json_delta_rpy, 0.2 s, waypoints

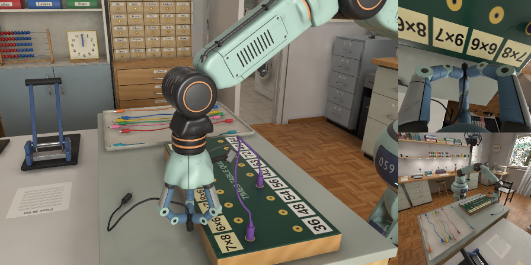R 645 92 48, 0 -1 -100, 25 97 -1, 9, tips 0 -11 131, 12 5 132, -12 5 132. Base. Camera 765 611 436, -24 -90 -37, -97 26 0

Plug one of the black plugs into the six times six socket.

{"arm": {"position": {"x": 25.8, "y": 0.1, "z": 8.2}, "grip": 0.00, "thumb": {"thumb_x": 0.0, "thumb_y": 2.4, "thumb_z": -1.6}, "index": {"index_x": -7.0, "index_y": -3.0, "index_z": -4.1}, "middle": {"middle_x": 6.4, "middle_y": -1.7, "middle_z": -3.6}}}
